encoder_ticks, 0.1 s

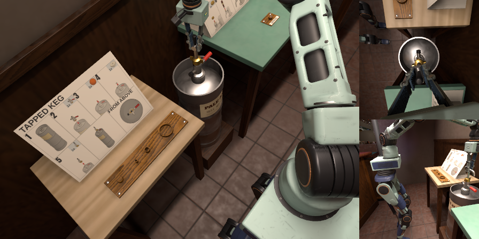R joints 51 65 54 64 -50 73 74, 605 -271 199, 1 1 -100, 97 25 1, 21. Torso joints 413. Base. Camera 103 259 894, 41 -30 -86, -74 -66 -12
2627,2788,2664,2779,1484,2873,2895,21,413,0,0,2048

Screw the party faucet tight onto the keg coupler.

2609,2770,2617,2776,1528,2857,3194,0,413,0,0,2048
